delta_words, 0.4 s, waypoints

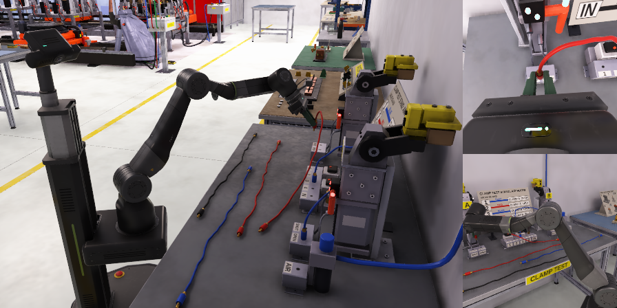R 333 545 1491, 62 76 -18, -28 0 -96, 14. Base. Camera 1548, 0 42 91, 100 1 0

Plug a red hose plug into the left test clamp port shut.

R right 34 down 48 away 16 tipnear 1 ccw 5 tipright 5 close 14 B500500500
